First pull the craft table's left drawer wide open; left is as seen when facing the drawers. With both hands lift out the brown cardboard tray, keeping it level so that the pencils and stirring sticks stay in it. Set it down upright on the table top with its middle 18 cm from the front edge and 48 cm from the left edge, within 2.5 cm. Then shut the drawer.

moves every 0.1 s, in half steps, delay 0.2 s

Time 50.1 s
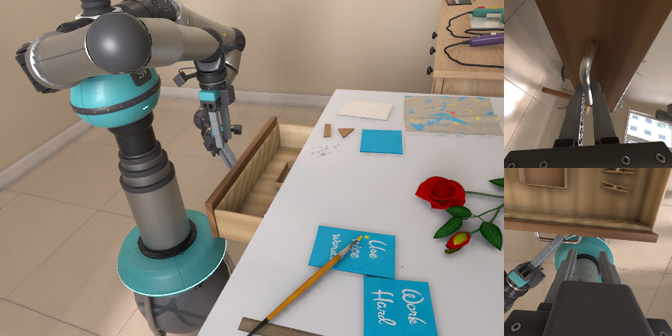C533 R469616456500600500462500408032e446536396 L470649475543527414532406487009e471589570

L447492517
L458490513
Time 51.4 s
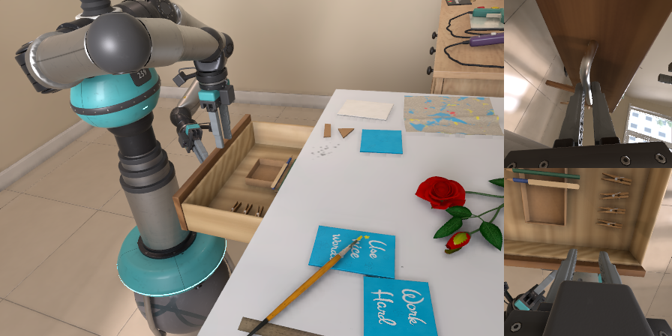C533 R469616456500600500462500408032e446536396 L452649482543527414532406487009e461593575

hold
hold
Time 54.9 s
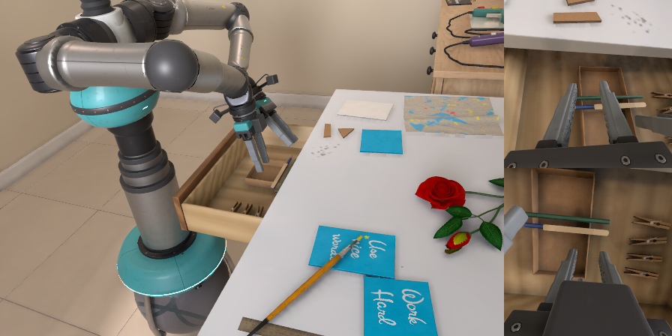C533 R490642464519598492461500408032e459552413 L514638484560567456461476411031e477571574

L527514489525498495500
L516508494517500497500
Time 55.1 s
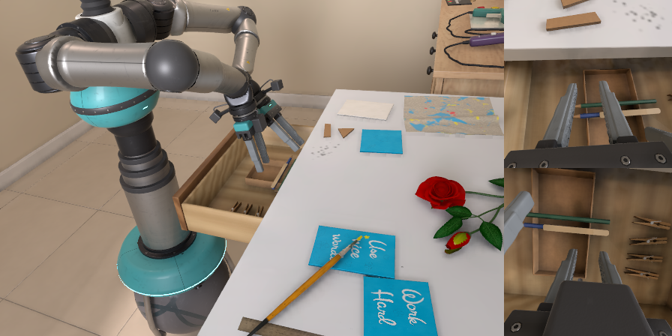C533 R490642464519598492461500408032e459552413 L517639482562569463461486409031e482573567

L507504497
hold
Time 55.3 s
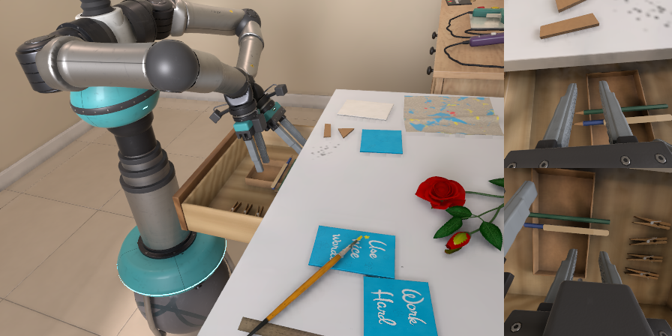C533 R490642464519598492461500408032e459552413 L520641481564572472461498408031e486574561

hold
hold
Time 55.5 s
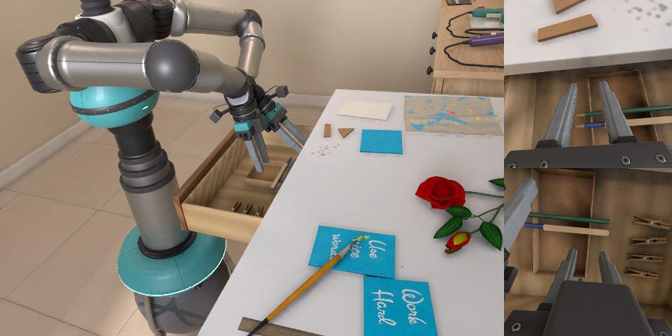C533 R490642464519598492461500408032e459552413 L521642481564572473461500408031e487574560

R500506500 L501506498500498500500
R500514500 L503514499
R503524499 L504524498
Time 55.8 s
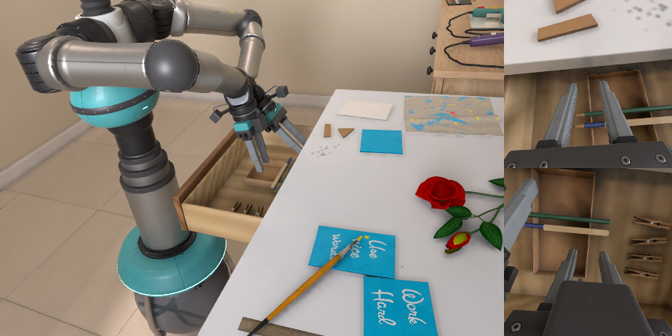C533 R490642464519598492461500408032e459552413 L521642481564572473461500408031e487575560

R503532499 L505534496
R503538499 L506538494500498500500
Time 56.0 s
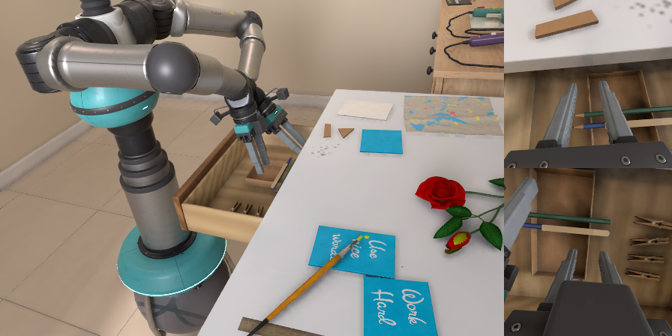C533 R490643464519598492461500408032e459553413 L521643480564572473462500408031e487575559

R503538499 L508540496
R500536500 L508536496
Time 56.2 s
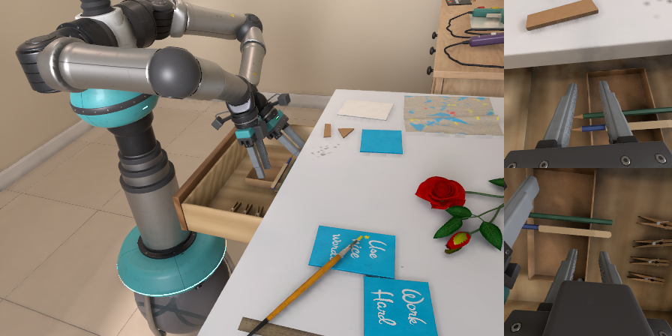C533 R491648464519598492461500408032e459556414 L522648480564572474462500407031e487577558

R500532500500498500500 L507532497
R500524500 L504524498
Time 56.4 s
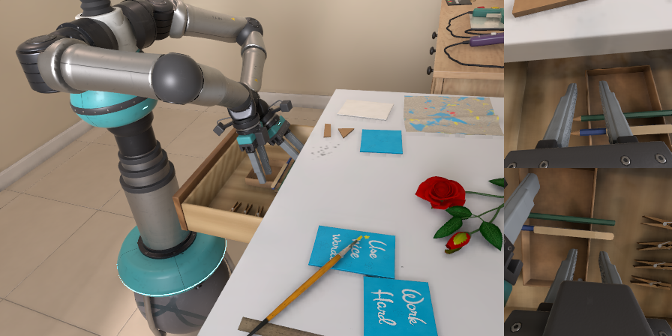C533 R491652464519598492461500408032e459559415 L523652479564572474463500407031e487580556

R499516502 L503516499
R499508502
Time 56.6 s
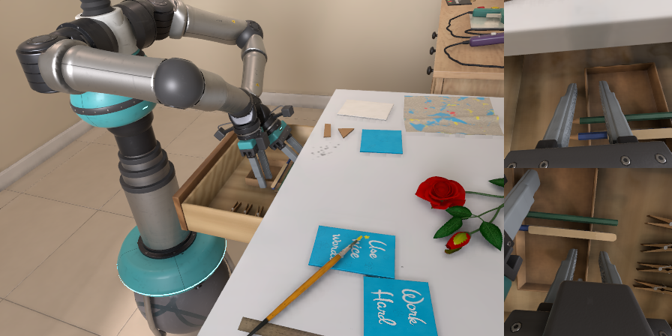C533 R491656464519598492462500407032e459561415 L524655479565572474463500407031e487581555

hold
L500502500
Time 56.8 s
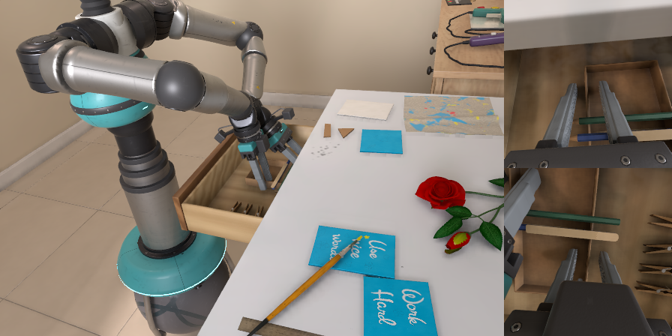C533 R491657464519598492462500407032e459562416 L524657479564572474463500407031e486582554

R500500500500500500468 L500502500500500500468
hold
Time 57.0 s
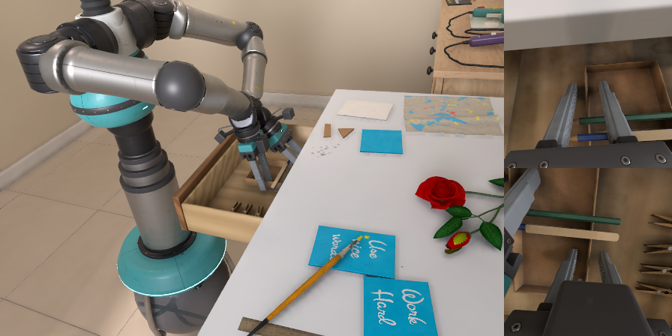C533 R491657464519598492462500407032e459563416 L524657479564572474463500407031e486582554

hold
hold
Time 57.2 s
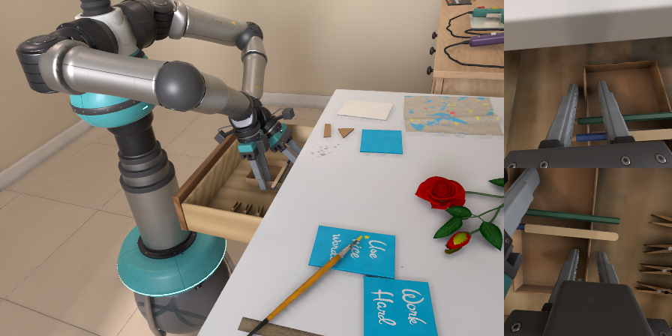C533 R491657464519598492462500407022e459563416 L524657479564572474463500407024e486582554

hold
hold
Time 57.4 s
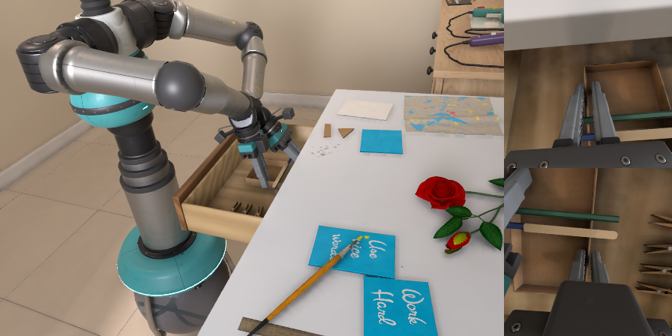C533 R491657464519598492462500407004e459563416 L524656479565572474463500407006e486582554

hold
hold
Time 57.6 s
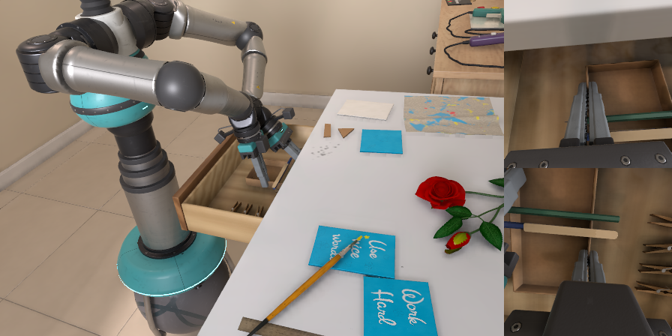C533 R491657464519598492462500407002e459563416 L524656479565572474463500407002e486582554

R497496501 L493498496
R490490501 L486492495
R480482501 L476482496
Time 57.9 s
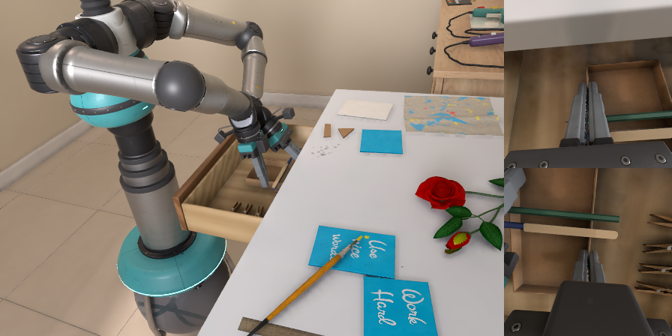C533 R491657464519598492462499408002e459563416 L524656479565572474463500407002e486582554

R470474502 L466474497
R461464500e497466486 L457464495
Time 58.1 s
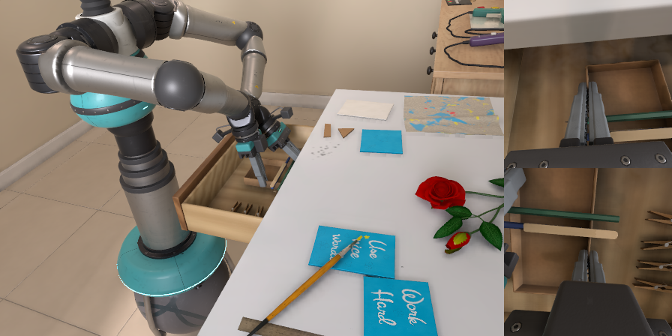C533 R489656464519598492462499408002e459562415 L523655479565572474463500407002e486582554

R458454498e493462481 L457456493e505488503
R465442491e489458473 L462444484e512484493
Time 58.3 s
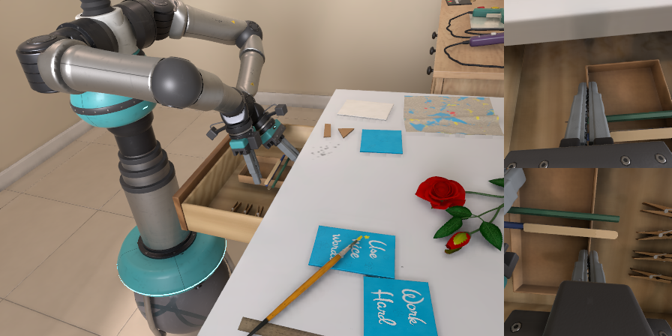C533 R485653464519598492462499408002e459560414 L518652479565572474463500407002e486582555

R475430483 L471432478
R481420478 L480422472
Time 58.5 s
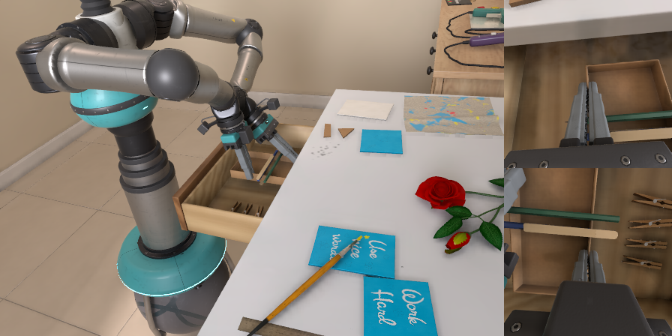C533 R480648463519598492462499408002e458556412 L514647478564572474463500407002e487580556

R486418474 L485418468
R495420472501500498500 L492422466
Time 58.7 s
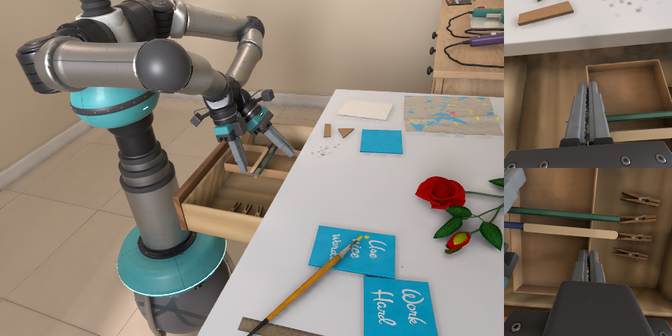C533 R478640461519598491462499408002e457551409 L511639476564572474463500407002e488578555

R501426469 L500428464
R516440465 L514442461
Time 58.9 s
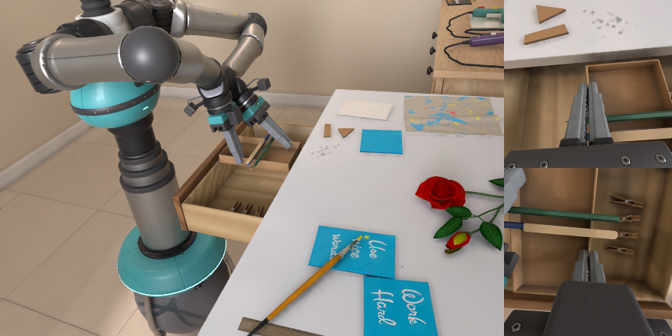C533 R476631458519598491462499408002e454544405 L510630473564572474462500407002e490576552

R528458461 L526458457
R545476458 L541476453
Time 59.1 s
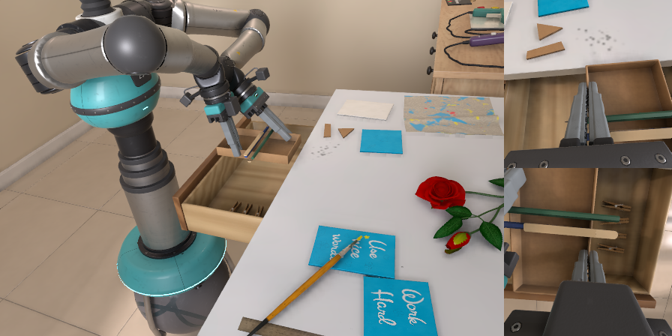C533 R477623454519598491462499408002e450539401 L510623469564572474462500407002e492573549

R555488455 L552490451
R563496453 L561498449
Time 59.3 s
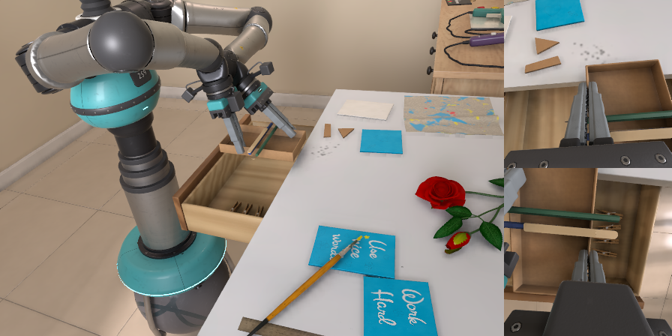C533 R479620451519598492462499408002e447536397 L513620466564572474462500407002e494571545

R566500453e494504491 L563500449
R567500451 L563502449
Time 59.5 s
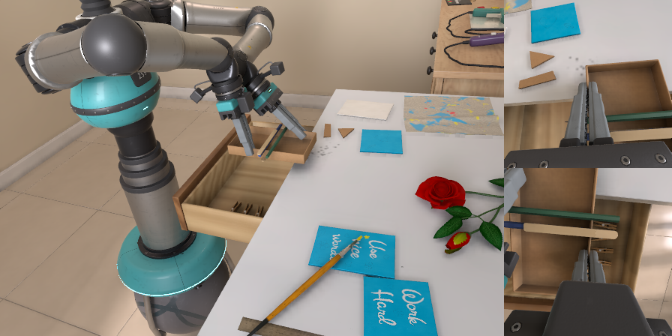C533 R487619444518598492462499408002e445536395 L520619459564572474462500407002e495570541

R567500451 L563502449
R567502451 L562502450
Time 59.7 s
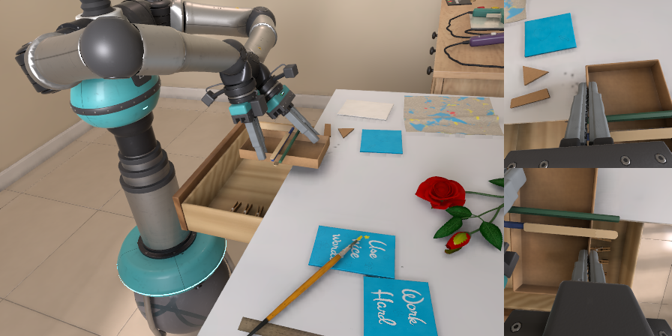C533 R494619439518598492462499408002e444537394 L527619454564572474462500407002e496569537

R568502452 L562502450499500497500
R567502451 L563502449
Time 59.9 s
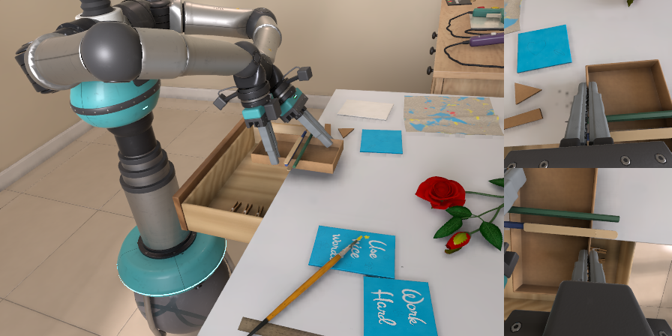C533 R501620433518598492462500408002e444538393 L534619448564573474462500407002e497569532

R567500451499502497500 L562502448
R566500453 L561502449
